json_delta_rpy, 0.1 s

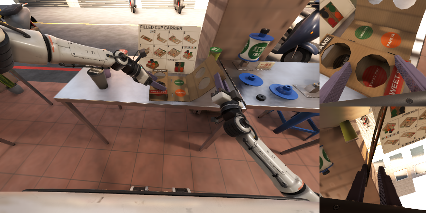R 593 -276 956, 99 -5 10, 0 88 48, 23. L 644 18 874, 36 -63 -69, -87 -49 0, 96. Base. Camera 145 2 1265, 64 2 -77, 3 -100 0

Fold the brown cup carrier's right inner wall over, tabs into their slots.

{"right": {"position": {"x": 0.3, "y": 8.2, "z": 3.2}, "rotation": {"roll": -2.9, "pitch": -2.4, "yaw": -1.2}, "grip": 0.08}}
